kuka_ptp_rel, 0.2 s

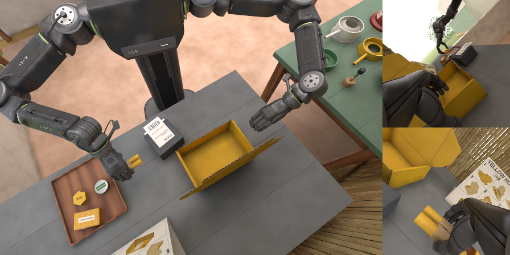R joints 69 60 -79 120 53 -59 42, 496 -176 118, 0 0 -100, 92 40 0, 36, tips 12 13 104, 18 61 106, 4 61 105, -10 62 102, -23 57 92. L joints 59 80 -70 95 136 -62 -80, 450 325 137, 6 -25 -97, -22 94 -26, 52, tips 12 -7 104, 18 -72 105, 3 -72 105, -11 -72 102, -23 -74 92. Torso joints 710. Base. Camera 687 52 800, -38 4 -92, 23 97 -6

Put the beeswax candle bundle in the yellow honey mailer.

R: PTP_REL {A1 2.33, A2 -10.93, A3 -1.27, A4 -2.80, A5 -3.28, A6 -7.02, A7 8.21}
R: GRIP(21.4)
L: PTP_REL {A1 0.04, A2 0.05, A3 0.02, A4 0.06, A5 0.00, A6 -0.03, A7 0.06}
